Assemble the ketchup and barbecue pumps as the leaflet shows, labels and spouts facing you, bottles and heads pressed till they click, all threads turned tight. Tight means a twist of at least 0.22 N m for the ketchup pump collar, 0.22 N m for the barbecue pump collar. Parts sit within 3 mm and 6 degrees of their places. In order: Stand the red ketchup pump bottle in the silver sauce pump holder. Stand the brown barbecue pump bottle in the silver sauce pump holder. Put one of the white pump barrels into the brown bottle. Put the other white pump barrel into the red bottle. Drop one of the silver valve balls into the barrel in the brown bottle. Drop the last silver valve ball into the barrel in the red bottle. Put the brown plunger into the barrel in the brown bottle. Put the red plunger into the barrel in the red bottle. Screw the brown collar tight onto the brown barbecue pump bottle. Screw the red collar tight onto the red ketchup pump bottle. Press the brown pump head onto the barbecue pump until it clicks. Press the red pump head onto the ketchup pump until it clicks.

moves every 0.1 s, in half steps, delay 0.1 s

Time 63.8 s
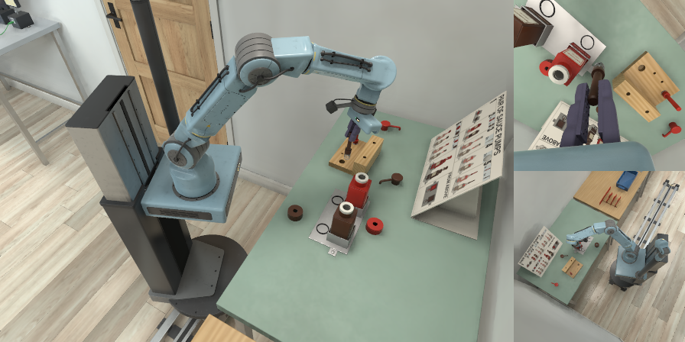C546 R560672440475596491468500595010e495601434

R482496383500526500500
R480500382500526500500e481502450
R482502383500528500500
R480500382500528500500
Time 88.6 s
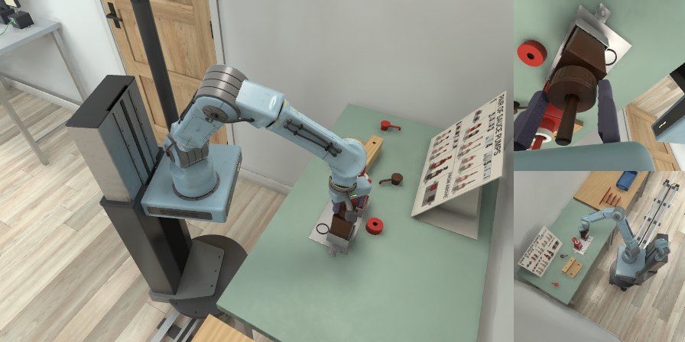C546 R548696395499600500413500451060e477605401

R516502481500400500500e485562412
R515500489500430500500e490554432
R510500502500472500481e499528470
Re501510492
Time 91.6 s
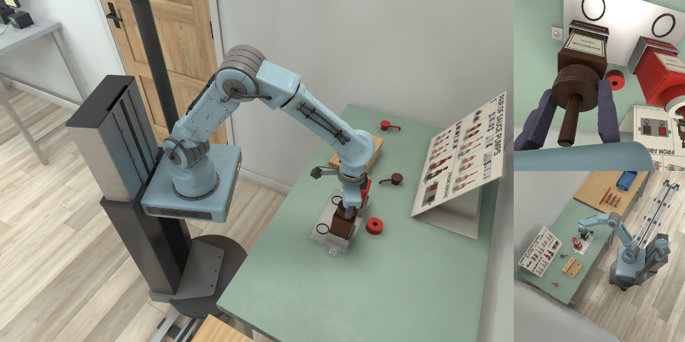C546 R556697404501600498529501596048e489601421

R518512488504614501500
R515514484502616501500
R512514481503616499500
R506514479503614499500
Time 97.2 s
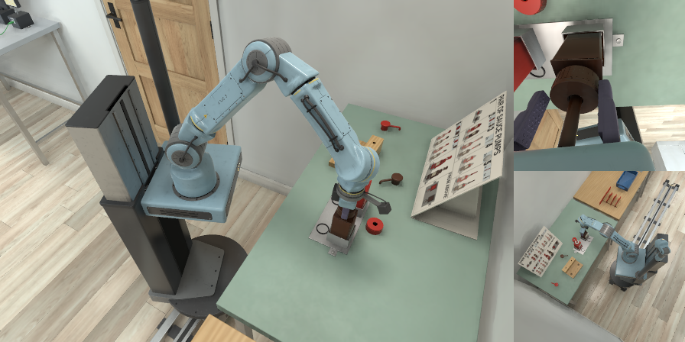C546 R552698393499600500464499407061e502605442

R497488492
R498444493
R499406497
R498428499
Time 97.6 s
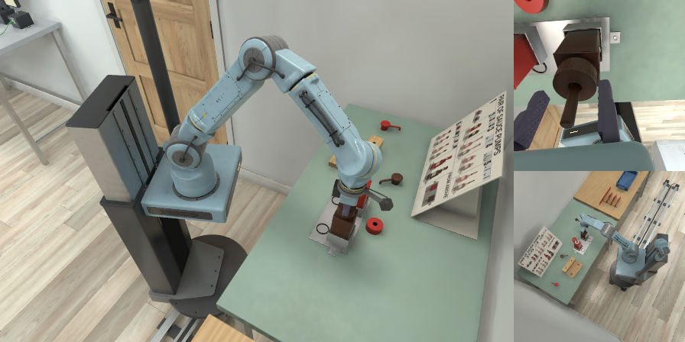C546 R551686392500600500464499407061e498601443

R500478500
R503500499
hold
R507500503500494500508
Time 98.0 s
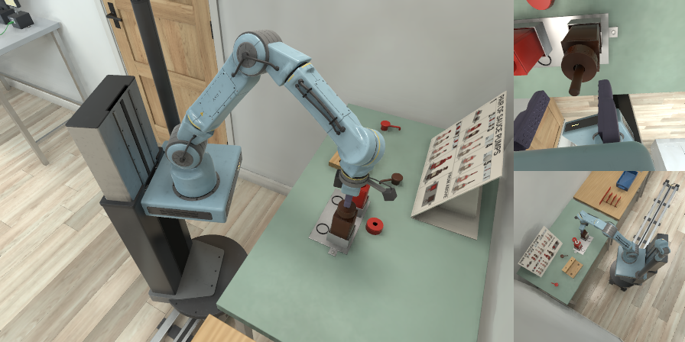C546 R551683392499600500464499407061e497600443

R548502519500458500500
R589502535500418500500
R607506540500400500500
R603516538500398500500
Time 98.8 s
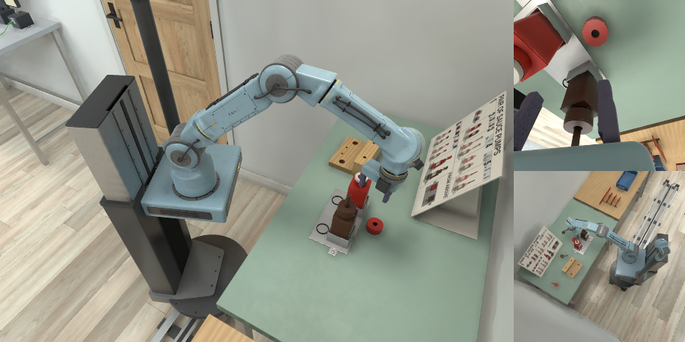C546 R581696403499600500573500432069e511615437

R539612515501396498500e540564464
R535602514500406500500e537564472
R520564508500442500500
R509522504
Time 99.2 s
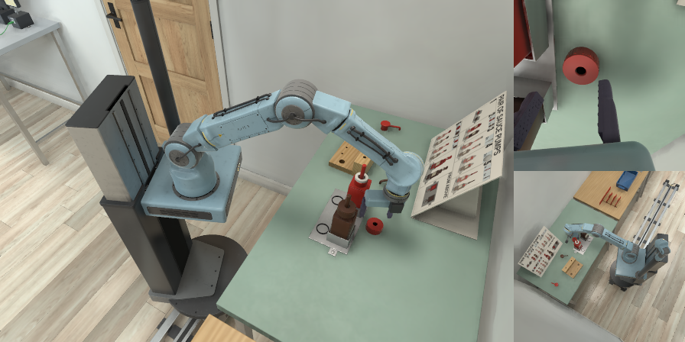C546 R589719406499600500600501497069e520628429

R499498502499498497500
hold
R500500500500500500500
hold
R500506500
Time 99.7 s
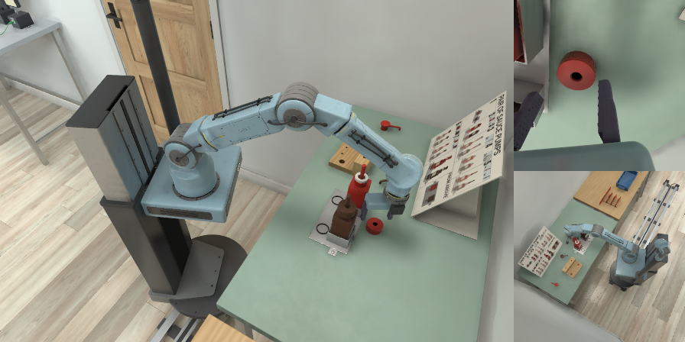C546 R589720406500600500600500501069e521630429

R501534498
R499560497
R494550500
R487522499
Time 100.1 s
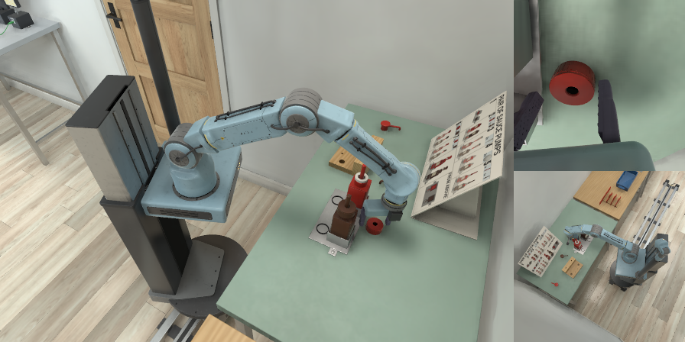C546 R589729406500600500600500501069e523634428

hold
hold
hold
R499500502500500500472
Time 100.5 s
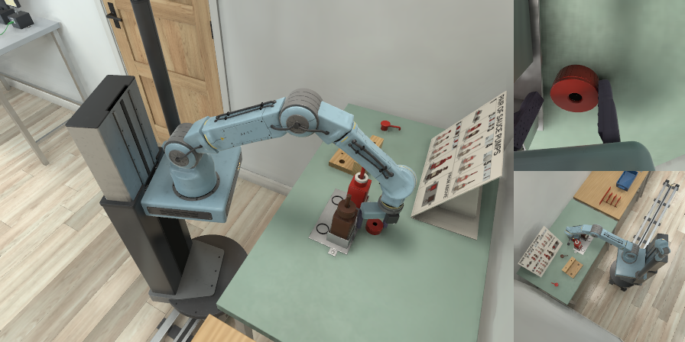C546 R588729406500600500600500500069e523634428

hold
hold
hold
hold
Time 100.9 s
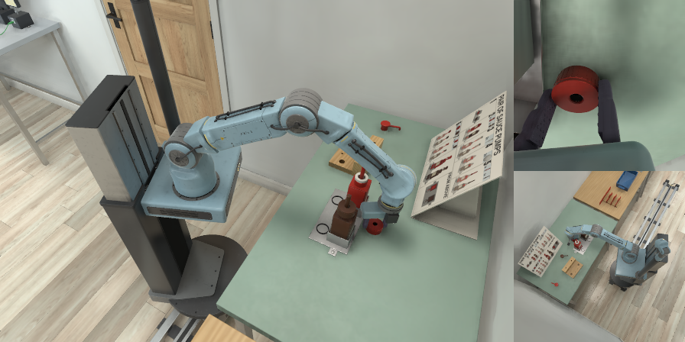C546 R588730406500600500600500500049e523634428

hold
hold
R500500500500500500490
hold
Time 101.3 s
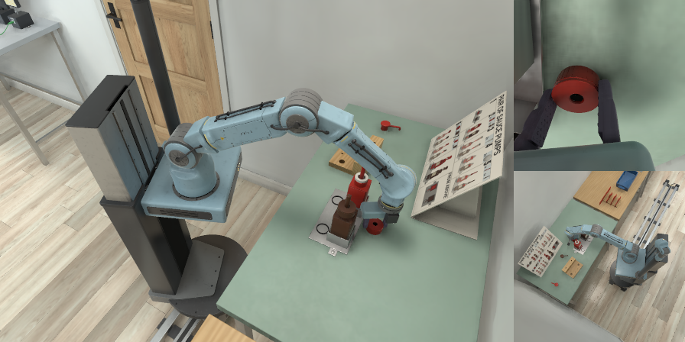C546 R588730406500600500600500500048e523634428

hold
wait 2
R500476500
R500448500
R500414500500494500500
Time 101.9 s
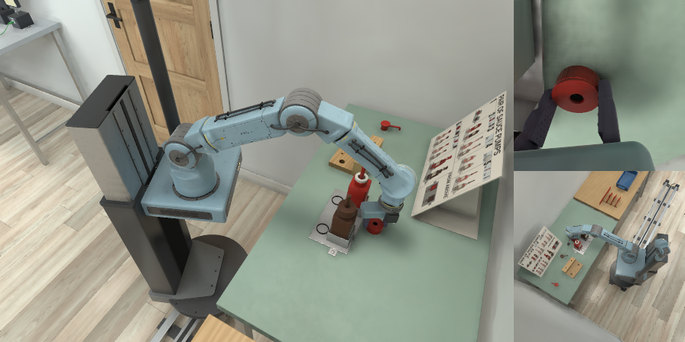C546 R588728406500600500600500500048e522633428

R498396499499486502500
R495400502500468500500
R496418505500448500500
R494438504500428500500
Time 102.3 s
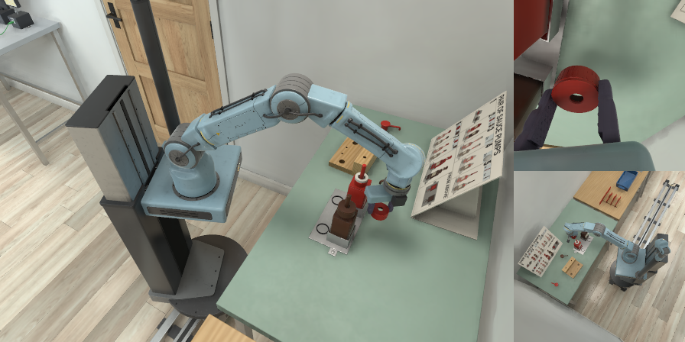C546 R587708406500600500599500513048e516623429

R493454508500414500500
R489460506500406500500
R491460507500400500500
R491462507500402500500
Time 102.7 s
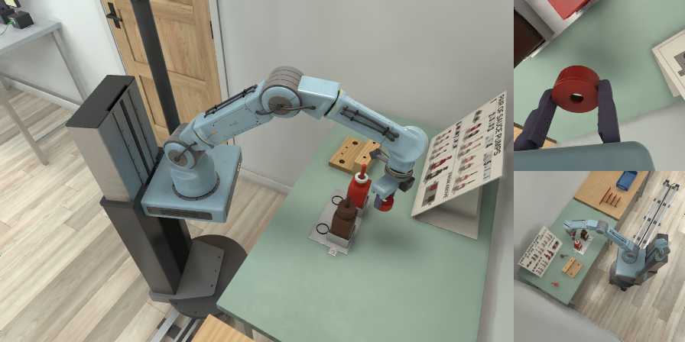C546 R586696407500600500573500569048e511618427

R491462507500404500500e476486478
R491460507500402500500
R491462507500402500500
R490462509500402500500
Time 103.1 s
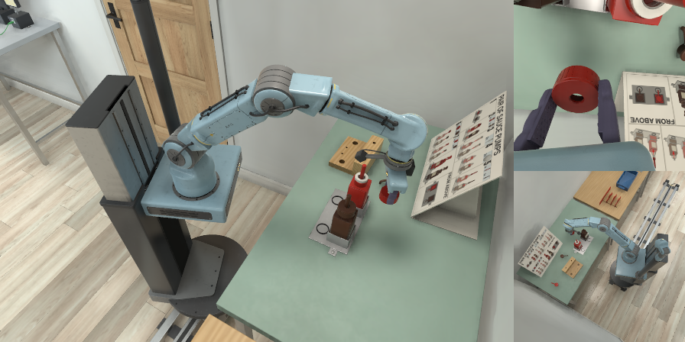C546 R584687409500600500508500600048e506615422

R489462506500402500500
R488466508501402498500
R487470512500402500500
R481476516500402500500
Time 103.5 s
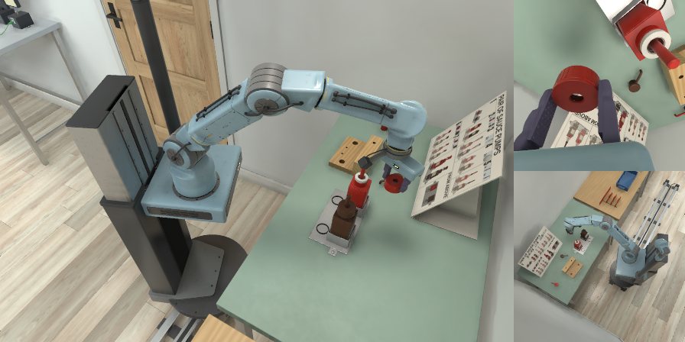C546 R581679411500600500438500578048e502611420

R476486518500402500500
R470494521500400500500
R468498522500402500500
R467500524500400500500e471486482
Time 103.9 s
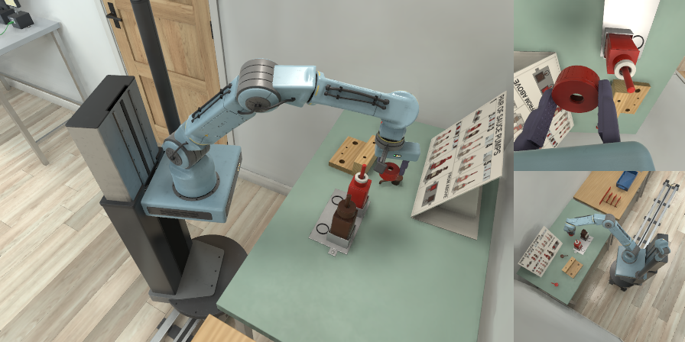C546 R576676415500600499401500514048e497608418

R467500524500400500500e471488480
R467500524500402500500
R469500524500408500500
R482500514500442500500
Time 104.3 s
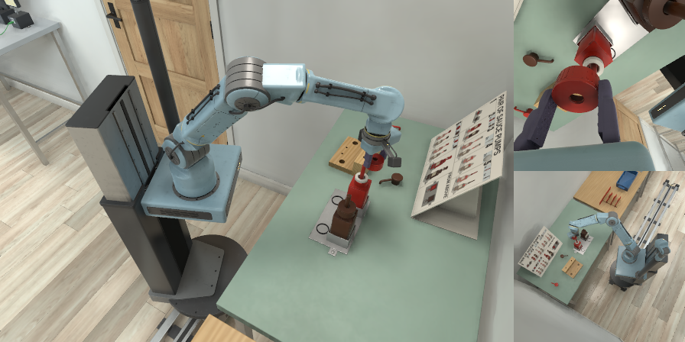C546 R569676420500600499418500442048e490604415

R494500504
hold
hold
R502524501500500500500
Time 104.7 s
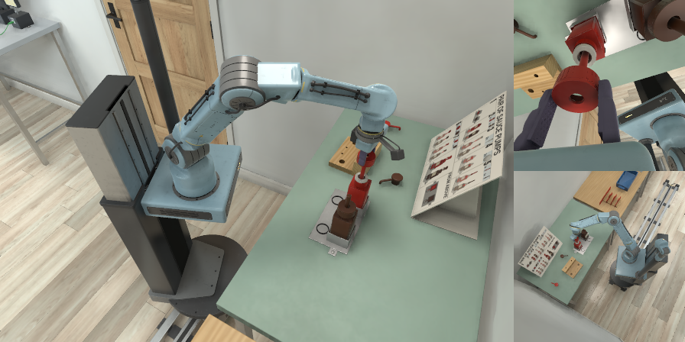C546 R567676422500600499436500423048e488603414

R503548499
R503556499
R500548500
R500550500
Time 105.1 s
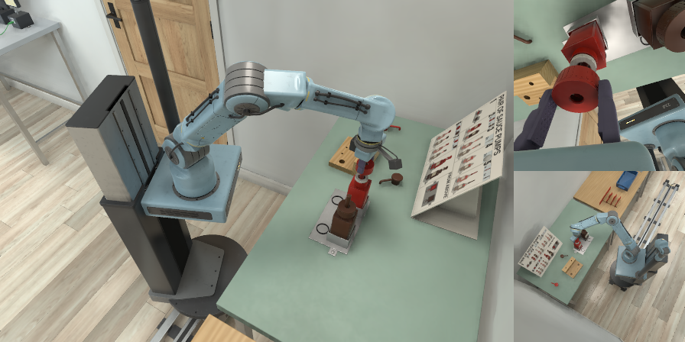C546 R567685422500600499436499423048e490606413

R500554500
R500546500
R500528500
R500514500
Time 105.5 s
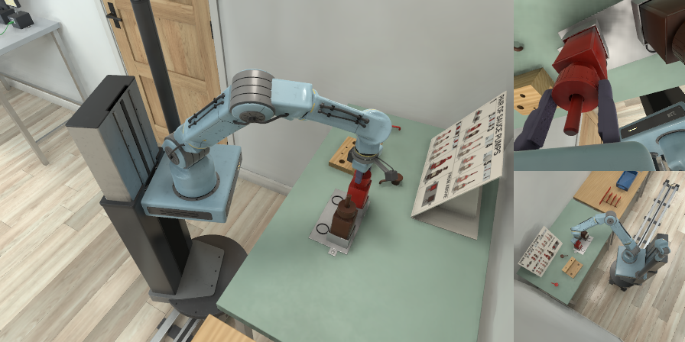C546 R567695422500600499436500423048e494609411

R499506502
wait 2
R495508507500540500500
R489510513500582500500
R489512517500598500500e501488524
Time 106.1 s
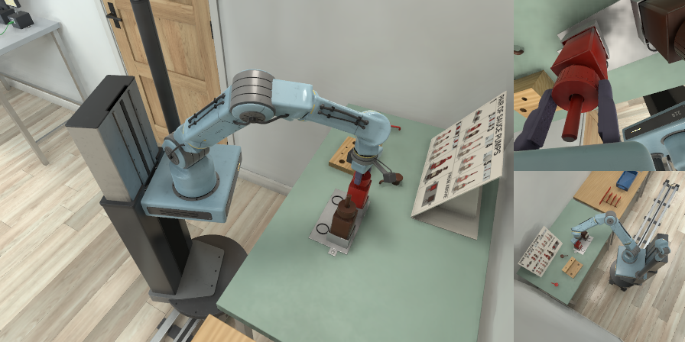C546 R566696422500600499421500438048e494608413

R493512519501600503500
R496512520501604503500
R500512522499604502500
R503512520499604502500
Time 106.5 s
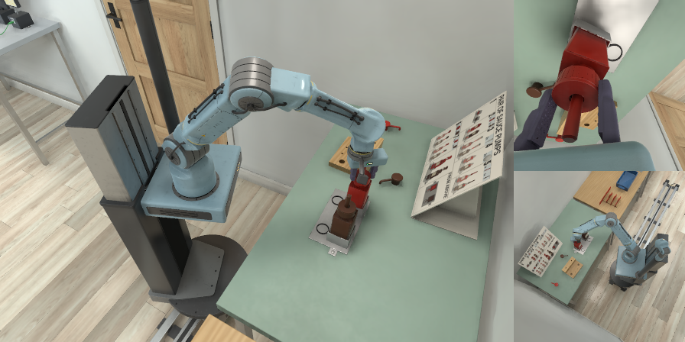C546 R565696427501600499400501509048e494605420

R508512518501604503500
R512512518501608503500
R516512515501610503500
R519512512501614503500
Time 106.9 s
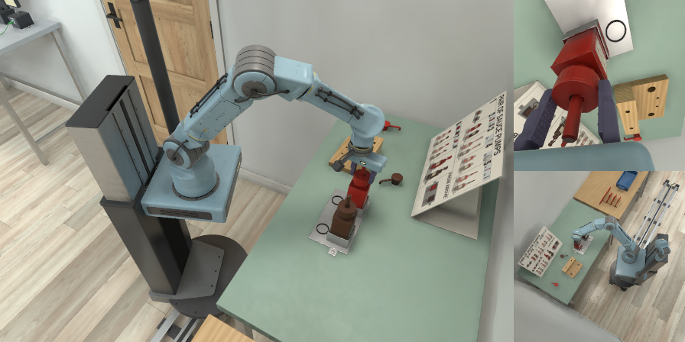C546 R566696430500600499429501570048e496604427

R520512508502614501500
R523512502502616501500
R520512497502614501500e522514520
R520512493504614501500e521514517
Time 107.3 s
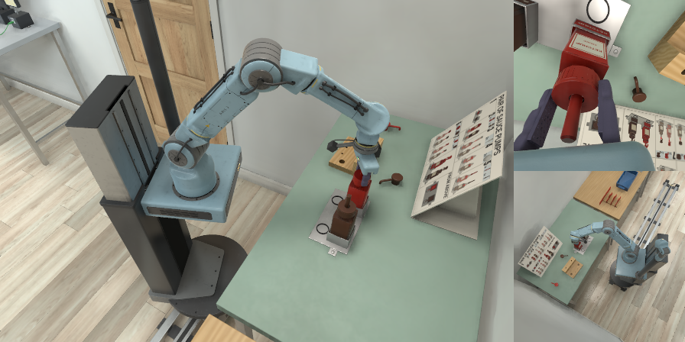C546 R571696432500600499505501600048e500604435

R518512488504614501500
R516514487502614501500
R513514484502616501500
R510512480503614499500
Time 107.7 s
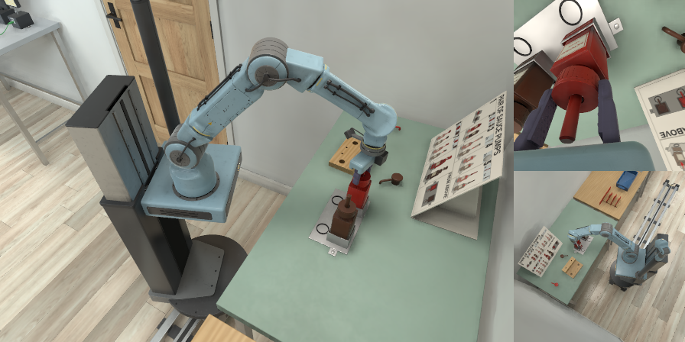C546 R575696430500600499579501562048e503606440

R504512478503614499500
R500514478502612501500
R495514479500616500500
R491514479500614500500
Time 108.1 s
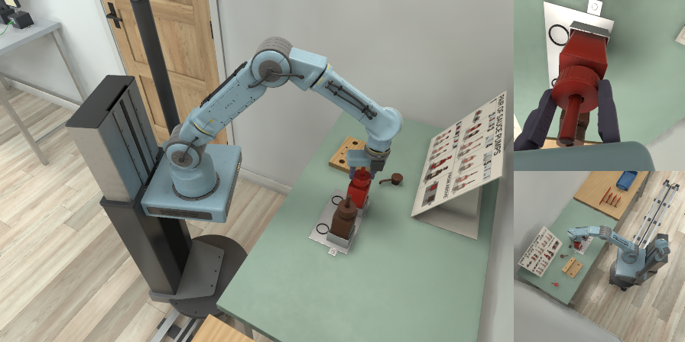C546 R576696426500600500598500483048e506608445

R486514482500614500500
R484514487500612500500e501500524
R480512490500614500500
R478512496500612500500
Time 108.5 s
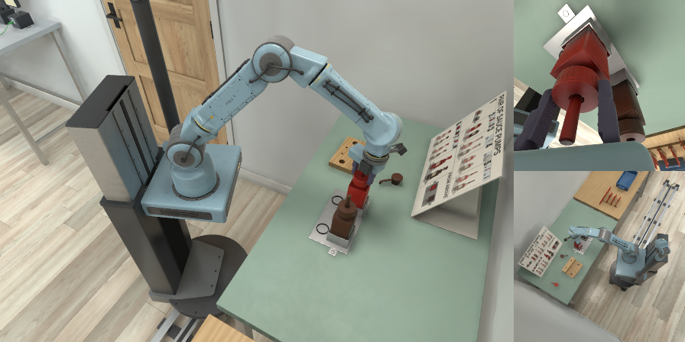C546 R573696421500600500543500410048e507608452

R477512499498614499500
R477510504499614502500
R479506509499614502500
R482504512499600502500
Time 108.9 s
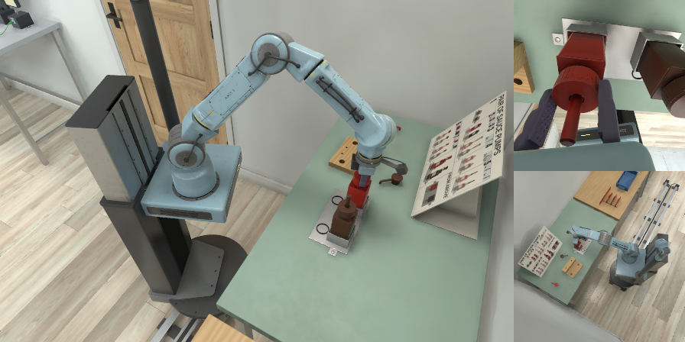C546 R568696421500600500460500408048e507608461

R491504507500558500500
R497504503
hold
hold
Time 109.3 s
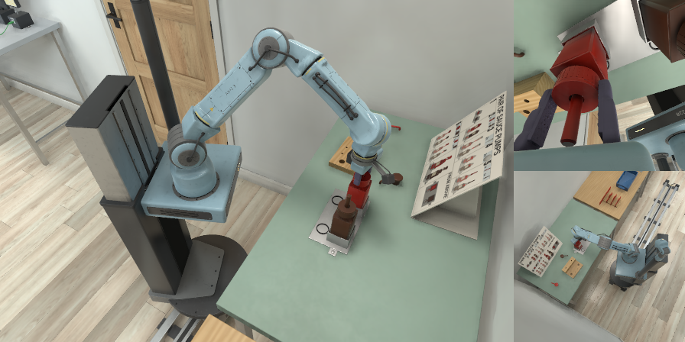C546 R566696422500600500430500428048e507609465

R500504500499500502512
hold
hold
R501500503
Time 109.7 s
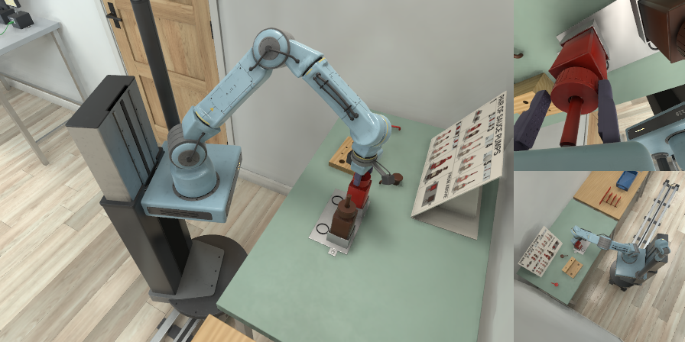C546 R566697422500600499430499428060e507609465

R500498500
R497496497
R497496492500490500500e499500502
R504498491500458500500e503500493
R514500491500430500500
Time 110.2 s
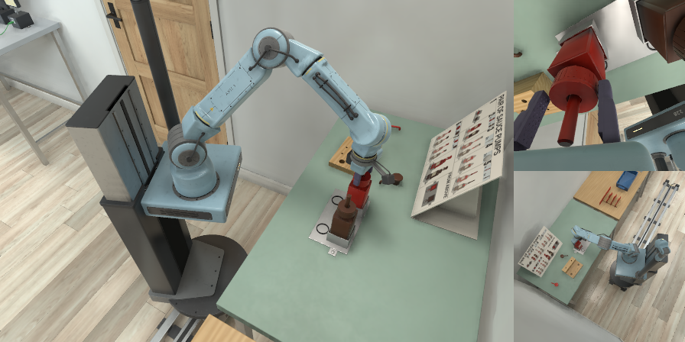C546 R566696421500600499436499423060e507609464

R519500490500412500500
R524500494500402500500
R528500500500392500500
R528500505500388500500
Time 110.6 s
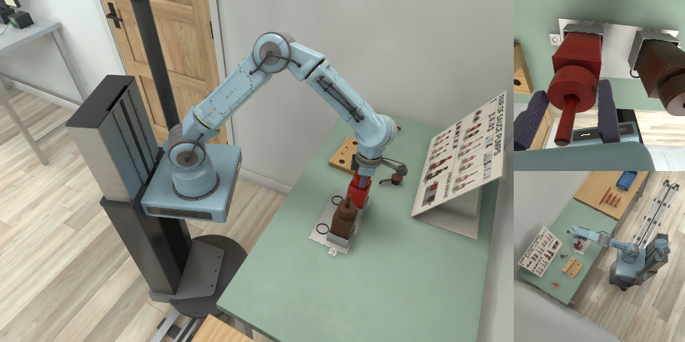C546 R570696419500600499489499401060e507609458

R524500510500388500500
R522500515502390501500
R518500520502390501500
R515500523500390500500
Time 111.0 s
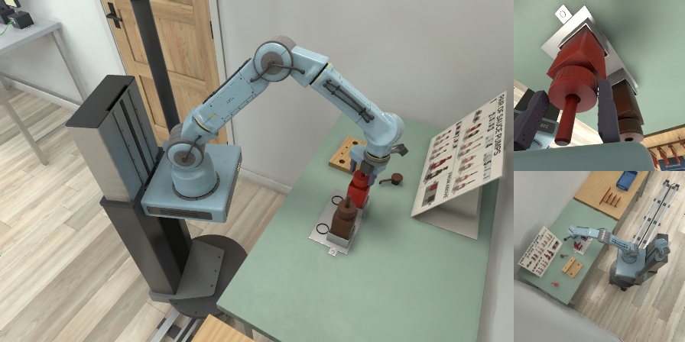C546 R576696422500600500575500434060e508609449

R509498525501390498500
R502500527500388500500
R496502526500390500500
R492502527500390500500
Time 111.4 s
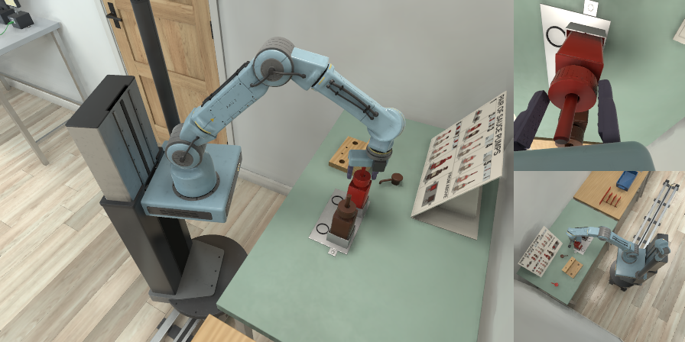C546 R577696426500600500600500502060e507608446

R487500523500390500500
R481498521500390500500
R478500517500390500500
R474500511500388500500e478490468
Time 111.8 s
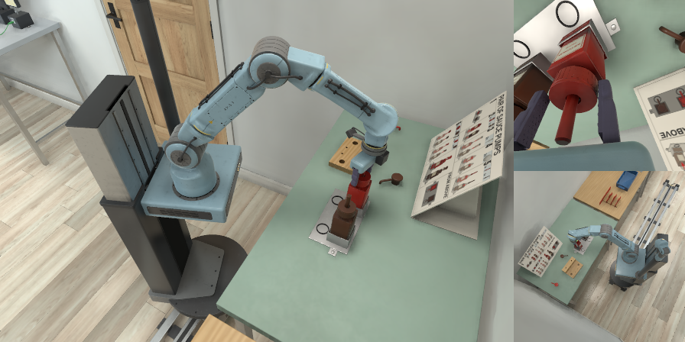C546 R574696432500600500557500582060e503605440

R474500505500390500500e477490465
R473500498500392500500
R472500493500390500500
R475500488500388500500
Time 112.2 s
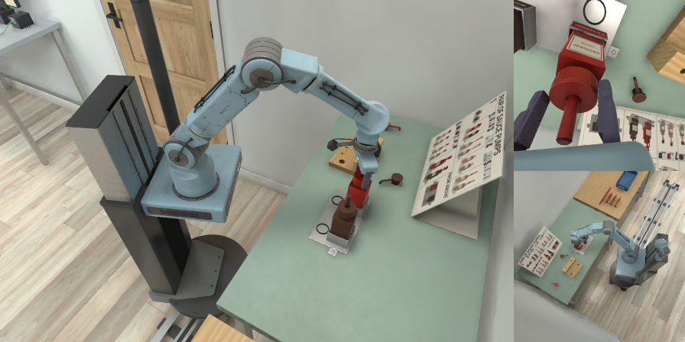C546 R568696433500600500477500597060e498603433

R478500485500388500500
R482500480500392500500
R487500478500394500500
R492500476500398500500
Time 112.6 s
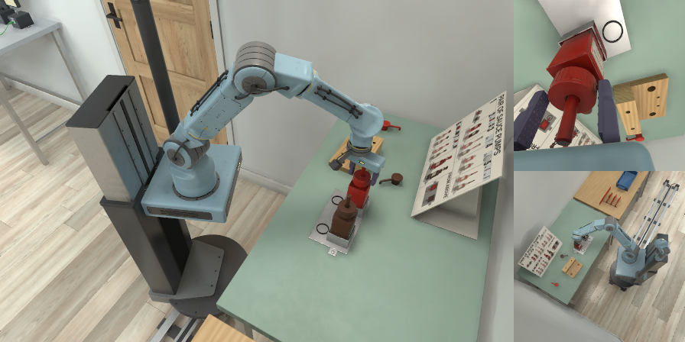C546 R564696430500600499418500557060e495603427

R497500475500400500500
R501500475500398500500
R506502474500400500500
R511502477500400500500
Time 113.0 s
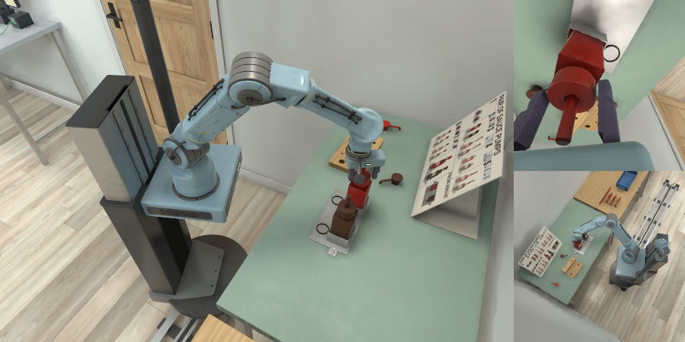C546 R563696425500600499401500483060e493605419

R514500480502400501500e504528452
R519500484502398501500e506538442
R520502487500398500500e509554428
R517502494500426500500e508550441
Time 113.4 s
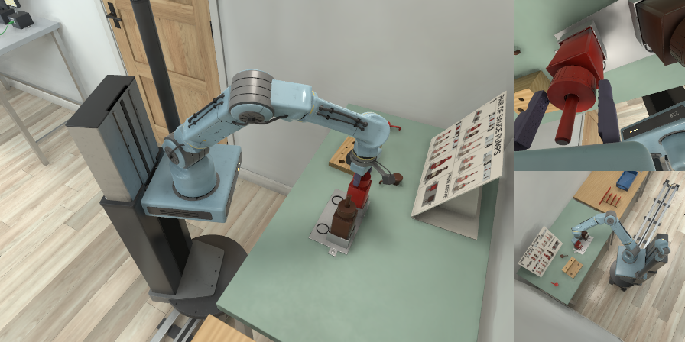C546 R566696420500600500441500419060e494611408

R510502502500468500481e506528474
R503500508
hold
R500500500
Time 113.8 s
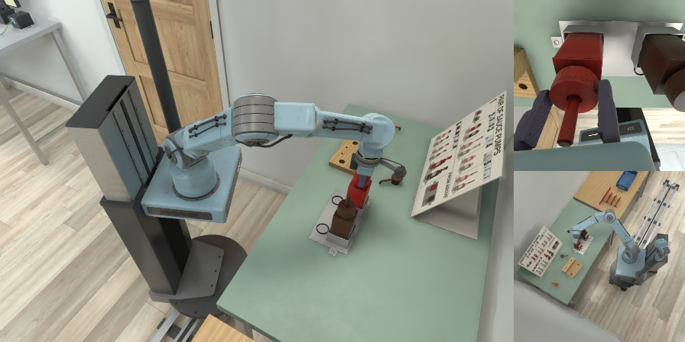C546 R569697420500600499472499404049e495618401

hold
hold
R500500500500500500490
hold
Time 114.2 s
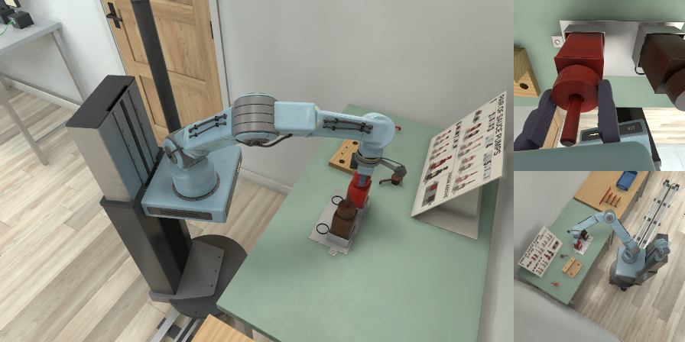C546 R569696420500600500471500404048e495618401

hold
hold
hold
R492504503500540500500e499482519
R486508507500582500500e498460549
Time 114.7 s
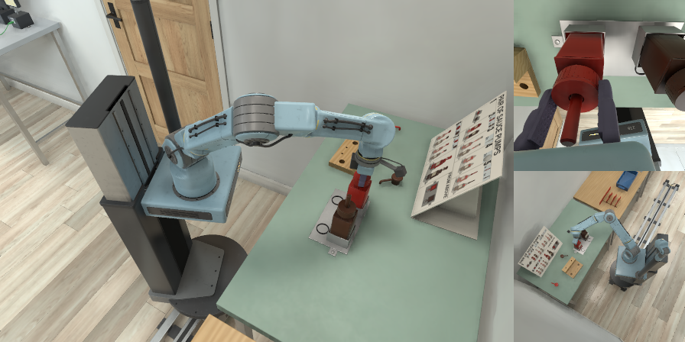C546 R569696420500600500471500404048e495618401

R485510511500598500500e499452568
R486512514500600500500e500464560
R490512515500602500500
R492512516500602500500
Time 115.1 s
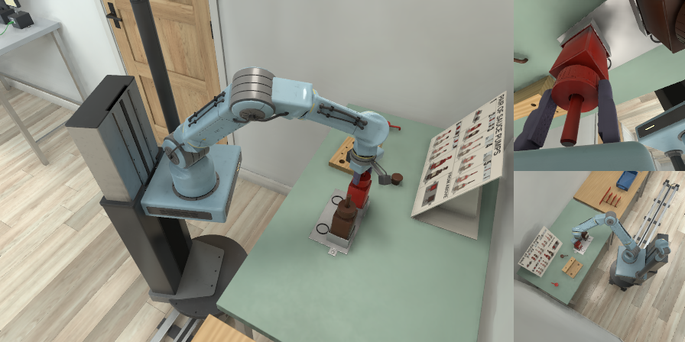C546 R566697423500600500418500443048e494608413

R495512517499604502500
R499512519499606502500
R503512519499608502500
R508512518499608502500
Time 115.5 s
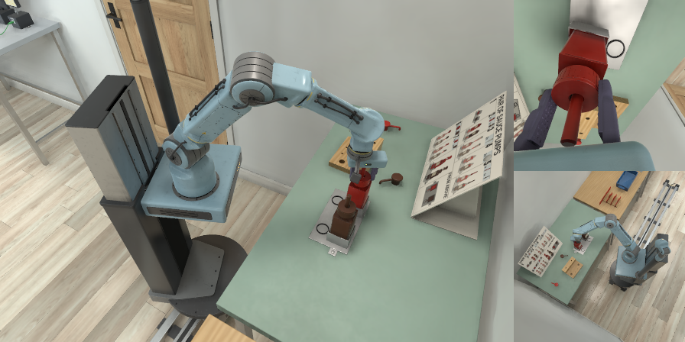C546 R565697427500600499401500517048e494605422

R511512515500608500500
R515512512502608501500
R516512508501608503500
R519514507499606502500
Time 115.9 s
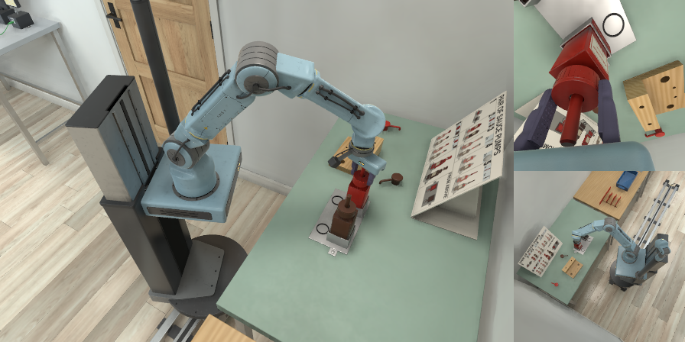C546 R567697431500600500444500583048e497604430

R520514504502610501500
R520512497502610501500
R519514495502608501500e521512519
R519514490502608501500
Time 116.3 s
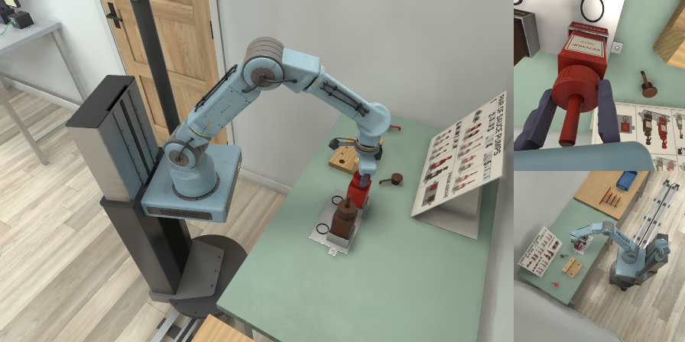C546 R572697432500600500521500598048e501605437

R516514487502610501500
R513514484502608501500
R509514482502608501500
R505514481502608501500
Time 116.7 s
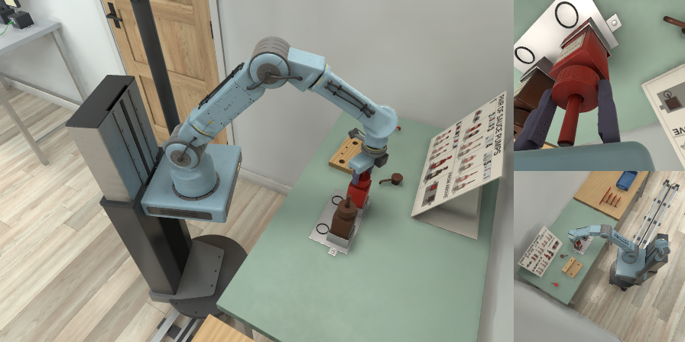C546 R576697429500600500590500544048e505607444

R502514479500608500500
R498514478500610500500
R493514480500610500500
R490514481500606500500
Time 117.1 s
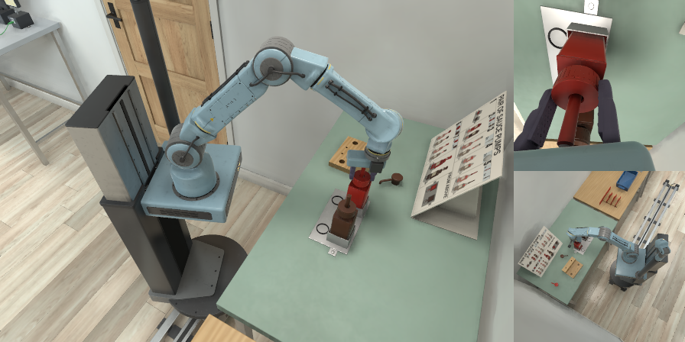C546 R576697424500600500594500465048e507609449

R485514483500608500500
R484512487500608500500
R480514490500608500500
R479514494500608500500e501502530
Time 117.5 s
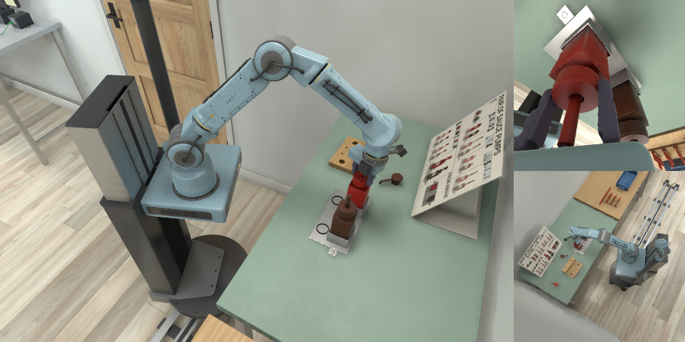C546 R574697421500600500549500413048e508609453

R479514498499608502500
R480514503499608502500
R485514505499582502500
R495512502499536502500
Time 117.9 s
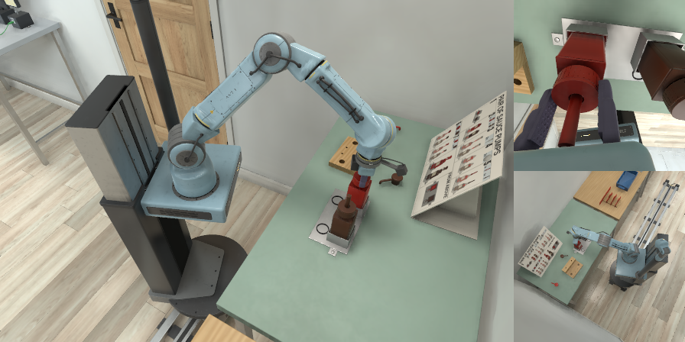C546 R569697420500600500471500404048e508609461

hold
R500512500
hold
R500510500
R500506500499506502513
R500504500
